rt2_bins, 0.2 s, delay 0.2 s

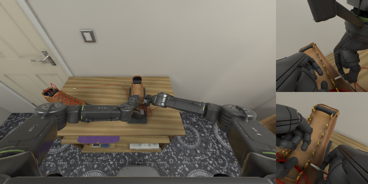R 535 -53 97, -6 37 -93, 100 -1 -7, 0, tips 15 30 91, 16 44 91, 5 37 54, -8 35 48, -18 35 44. L 527 -6 130, 31 -33 -89, -94 3 -34, 6, tips 15 -26 90, 15 -53 92, 5 -37 62, -8 -34 55, -18 -33 50. Base. Head 0 50. Camera 131 0 714, 64 0 -77, 0 -100 0

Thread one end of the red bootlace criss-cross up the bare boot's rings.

0 128 131 129 118 122 126 255 128 128 128 128 128 128 128 128 128 128 128 128 128 128 128 129 127 123 126 124 128 234 128 128 128 128 128 128 128 128 128 128 128 128 128 128 128 128 128 128 128 128
